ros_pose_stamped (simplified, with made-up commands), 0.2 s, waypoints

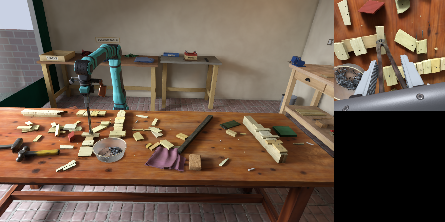R 697 -67 1012, -7 -6 -100, -99 -11 8, 40. Base. Camera 1882 379 1543, -90 3 -44, 2 100 4
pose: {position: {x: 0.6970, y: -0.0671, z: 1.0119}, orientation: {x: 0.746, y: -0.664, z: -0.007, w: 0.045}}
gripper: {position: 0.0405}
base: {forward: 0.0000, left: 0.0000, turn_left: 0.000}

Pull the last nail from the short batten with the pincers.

pose: {position: {x: 0.7018, y: -0.1132, z: 0.9864}, orientation: {x: 0.746, y: -0.657, z: -0.105, w: -0.028}}
gripper: {position: 0.0322}
base: {forward: 0.0000, left: -0.0005, turn_left: 0.000}
